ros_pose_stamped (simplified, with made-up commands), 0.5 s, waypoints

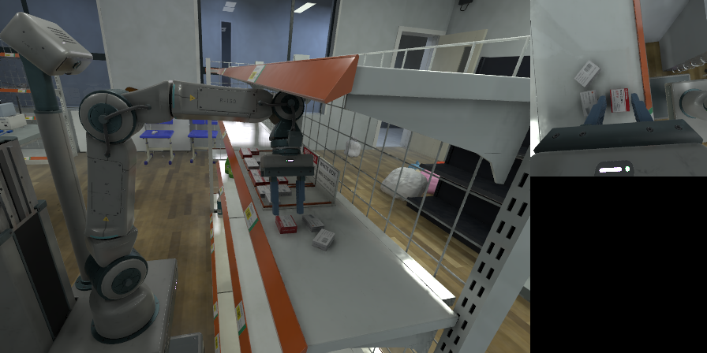R 461 -94 1004, -1 -38 -92, -100 2 0, 45. Base. Camera 290 -560 1280, 22 90 -38, 98 -21 5
pose: {position: {x: 0.4609, y: -0.0936, z: 1.0036}, orientation: {x: 0.686, y: -0.701, z: 0.138, w: 0.139}}
gripper: {position: 0.0449}
base: {forward: 0.0000, left: 0.0000, turn_left: 0.000}

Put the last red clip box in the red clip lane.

pose: {position: {x: 0.4599, y: -0.0941, z: 0.9960}, orientation: {x: 0.686, y: -0.701, z: 0.138, w: 0.139}}
gripper: {position: 0.0499}
base: {forward: 0.0001, left: 0.0001, turn_left: -0.001}
